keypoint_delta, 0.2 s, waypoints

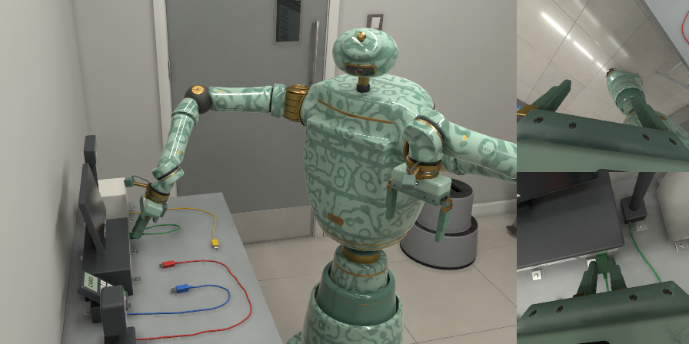R -349 834 1356, -47 87 -12, -24 0 97, 21. L 338 582 989, 0 100 0, -68 0 73, 110. Camera 886, 0 42 91, 100 -1 0

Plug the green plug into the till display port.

R501500501504499483496499516 L500500500501500500501500501
